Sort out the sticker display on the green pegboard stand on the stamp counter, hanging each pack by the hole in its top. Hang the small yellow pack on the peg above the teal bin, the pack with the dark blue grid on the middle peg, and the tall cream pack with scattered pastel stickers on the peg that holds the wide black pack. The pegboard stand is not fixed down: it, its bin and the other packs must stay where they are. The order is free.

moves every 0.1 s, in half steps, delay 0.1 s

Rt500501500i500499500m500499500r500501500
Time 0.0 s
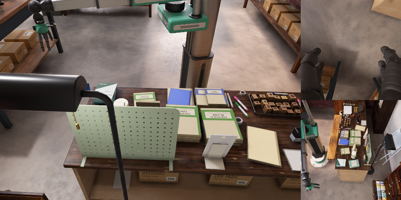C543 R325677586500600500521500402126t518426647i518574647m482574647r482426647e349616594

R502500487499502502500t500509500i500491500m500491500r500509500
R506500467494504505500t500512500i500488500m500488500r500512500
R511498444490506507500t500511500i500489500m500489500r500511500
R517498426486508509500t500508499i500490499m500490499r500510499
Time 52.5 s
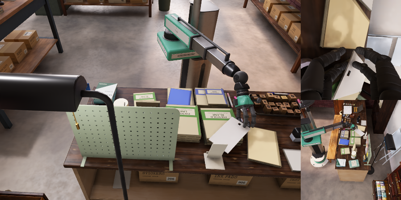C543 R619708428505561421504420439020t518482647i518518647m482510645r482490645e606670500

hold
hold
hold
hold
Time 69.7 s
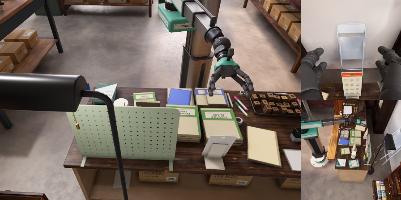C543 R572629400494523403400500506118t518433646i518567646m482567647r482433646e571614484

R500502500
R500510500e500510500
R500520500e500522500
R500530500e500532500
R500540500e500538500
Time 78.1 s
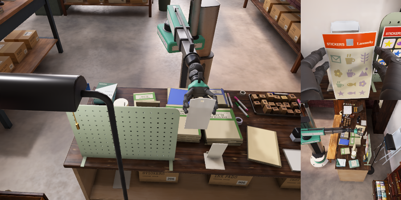C543 R547660410494511401400500506100t518440647i518557647m482557647r482442647e550654496

R429496503497500500500
R430494504496500499500
R436494503
R444496502497500500500
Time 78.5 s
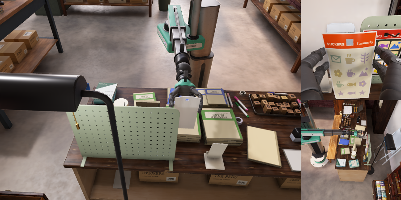C543 R532659411493508401400501507100t518440647i518557647m482557647r482442647e537654497

R450496501497500500500
R450496501
R452496502497498500500
R449496502
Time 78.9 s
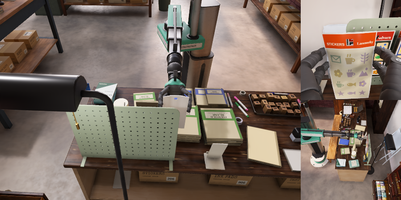C543 R521658411493507401400501508100t518440647i518557647m482557647r482442647e528654497

R442496502497498500500
R441496499497498500500
R453494493497498500500
R468494487
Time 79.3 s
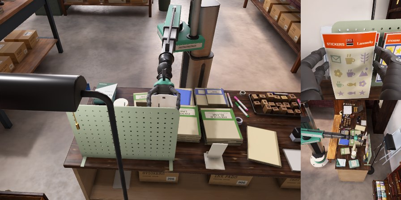C543 R509657411493505400400501507100t518440647i518557647m482557647r482442647e517654497

R482496480497500500500
R490498480
R497500488
R500500497
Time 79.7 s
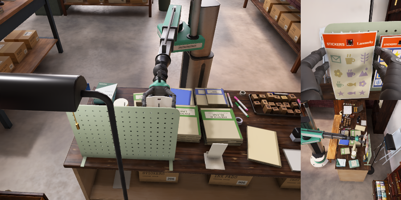C543 R506656407493505400400501507100t518440647i518557647m482557647r482442647e515654493

hold
hold
R500504490500502500500
R500508480503502500500
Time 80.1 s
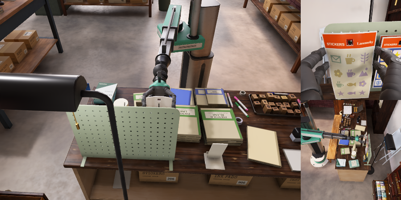C543 R506657407493504400400501507100t518440647i518557647m482557647r482442647e515654492

R500510480506502499500
R499508487
R501508491506500499500
R501510491506500499500
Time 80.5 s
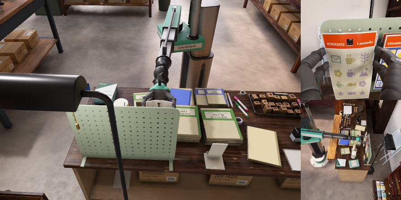C543 R506659403492508401400501508100t518440647i518557647m482557647r482442647e515654489

R500510490506500499500
R498508489504500501500
R498508489504500501500
R500508490506500499500
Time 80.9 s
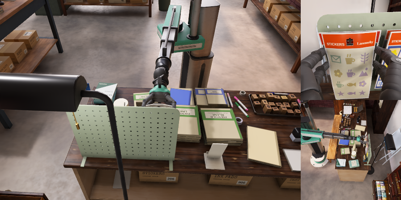C543 R506661401492511401400501508100t518440647i518557647m482557647r482442647e515654486

hold
hold
R500500500
hold
hold
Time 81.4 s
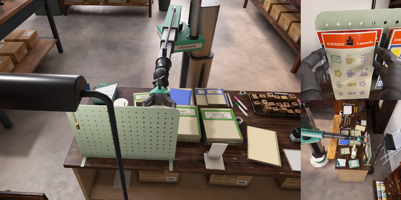C543 R506662400492512401400501508100t518440647i518557647m482557647r482442647e515654485

Rm500499500r500502500
Rt500498500i500502500m500501500r500499500
Rt500495500i500506500m500506500r500495500
Rt500493500i500509500m500509500r500492500
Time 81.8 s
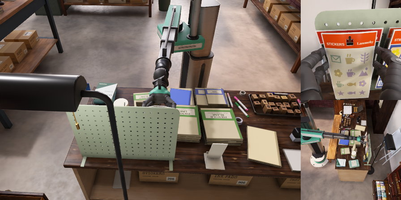C543 R506662400492512401400501508104t518438647i518559647m482559647r482440647e515654485

Ri500508500r500492500
Rr500495500
hold
hold
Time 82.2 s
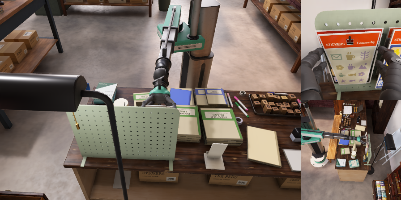C543 R506662400492512401400501508118t518433647i518567647m482566647r482432647e515654485

hold
hold
R501498513
R502498528500500500500
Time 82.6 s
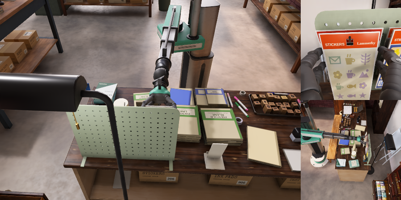C543 R506662401492513401400501508118t518433647i518567647m482566647r482432647e515654486

R502498538
R501500543
R502500556
R505500565
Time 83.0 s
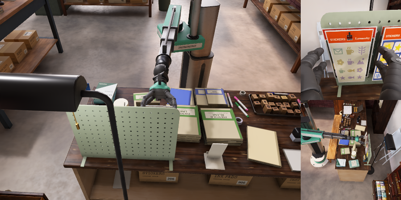C543 R507661411492512401400501508118t518433647i518567647m482566647r482432647e516654496

R503500564
R502500556
R502500541
R502500528
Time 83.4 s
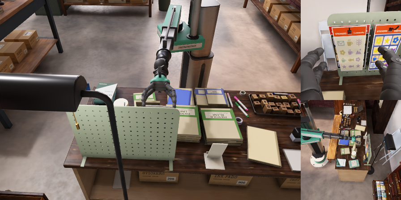C543 R508661423492512401400501508118t518433647i518567647m482567647r482432647e517654509

hold
R499500504
hold
R500500500
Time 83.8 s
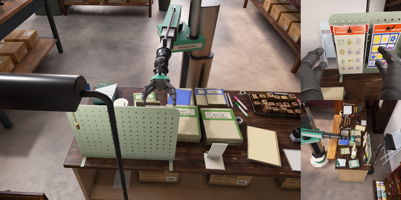C543 R508661425492512401400501508118t518433647i518567647m482567647r482432647e517654510

hold
hold
hold
hold
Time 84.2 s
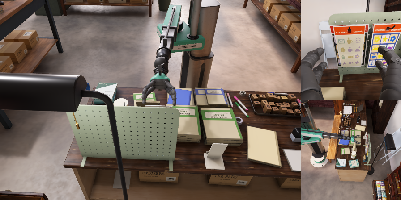C543 R508661425492512401400501508118t518433647i518567647m482567647r482432647e517654510

hold
hold
hold
hold
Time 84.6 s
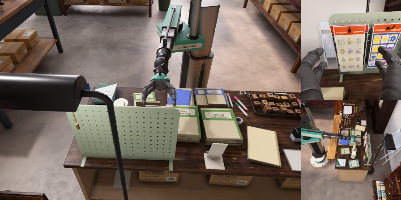C543 R508661425492512401400501508118t518433647i518567647m482567647r482432647e517654510

hold
hold
hold
hold
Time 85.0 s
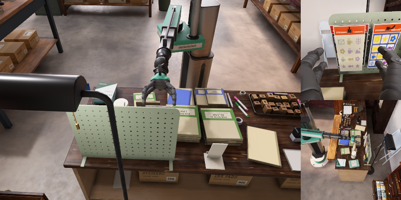C543 R508661425492512401400501508118t518433647i518567647m482567647r482432647e517654510

hold
hold
hold
hold
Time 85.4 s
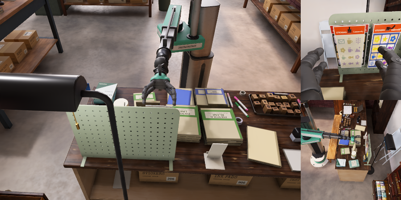C543 R508661425492512401400501508118t518433647i518567647m482567647r482432647e517654510

hold
hold
hold
hold
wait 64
done
